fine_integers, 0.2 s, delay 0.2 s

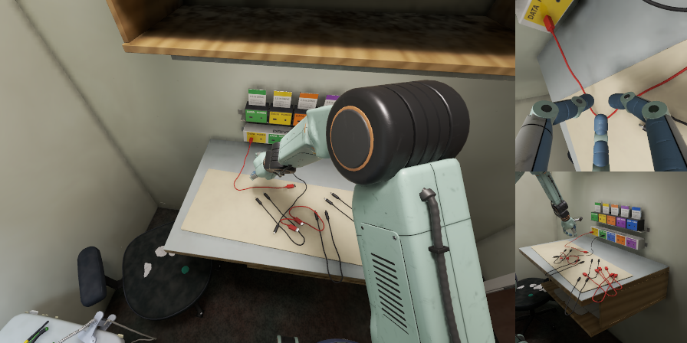R 573 291 935, 49 33 -81, -73 -36 -59, 22, tips 0 -19 146, 17 10 146, -16 9 146. Base. Head 8 50. Camera 46 221 1555, 64 9 -77, 14 -99 0
57258,29061,93540,-21762,13158,-3449,2192,0,-1892,14647,1662,961,14643,-1631,930,14635,0,0,0,1411,8713

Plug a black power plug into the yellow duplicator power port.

53915,26364,92515,-21747,11064,-2619,2212,0,-1873,14641,1627,896,14660,-1647,927,14644,12,0,-2,1406,8716
